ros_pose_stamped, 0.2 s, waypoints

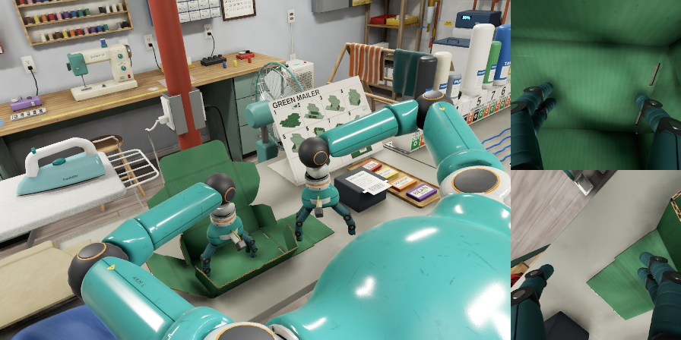R 407 -212 54, -7 -8 -99, 69 72 -11, 117, tips 0 -67 146, 12 66 147, -12 66 147. L 518 20 20, 9 -2 -100, 8 100 -1, 110, tips 0 63 146, 12 -65 147, -12 -63 147. Base. Camera -115 323 674, 73 -47 -49, -59 -80 -9
right_pose: {position: {x: 0.4074, y: -0.2120, z: 0.0538}, orientation: {x: -0.371, y: -0.927, z: 0.051, w: 0.019}}
right_gripper: {position: 0.1166}
right_thumb: {thumb_x: 0.0000, thumb_y: -0.0675, thumb_z: 0.1459}
right_index: {index_x: 0.0115, index_y: 0.0664, index_z: 0.1472}
right_middle: {middle_x: -0.0115, middle_y: 0.0660, middle_z: 0.1470}
left_pose: {position: {x: 0.5177, y: 0.0204, z: 0.0196}, orientation: {x: 0.038, y: 0.998, z: -0.007, w: 0.048}}
left_gripper: {position: 0.1098}
left_thumb: {thumb_x: 0.0000, thumb_y: 0.0631, thumb_z: 0.1460}
left_index: {index_x: 0.0115, index_y: -0.0648, index_z: 0.1465}
left_middle: {middle_x: -0.0115, middle_y: -0.0629, middle_z: 0.1467}
base: {forward: 0.0000, left: 0.0000, turn_left: 0.000}

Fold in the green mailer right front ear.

right_pose: {position: {x: 0.4090, y: -0.2133, z: 0.0527}, orientation: {x: -0.380, y: -0.925, z: 0.032, w: 0.009}}
right_gripper: {position: 0.0999}
right_thumb: {thumb_x: 0.0000, thumb_y: -0.0585, thumb_z: 0.1459}
right_index: {index_x: 0.0115, index_y: 0.0564, index_z: 0.1472}
right_middle: {middle_x: -0.0115, middle_y: 0.0550, middle_z: 0.1470}
left_pose: {position: {x: 0.5199, y: 0.0193, z: 0.0326}, orientation: {x: 0.038, y: 0.998, z: -0.017, w: 0.056}}
left_gripper: {position: 0.1062}
left_thumb: {thumb_x: 0.0000, thumb_y: 0.0589, thumb_z: 0.1475}
left_index: {index_x: 0.0115, index_y: -0.0637, index_z: 0.1465}
left_middle: {middle_x: -0.0115, middle_y: -0.0632, middle_z: 0.1467}
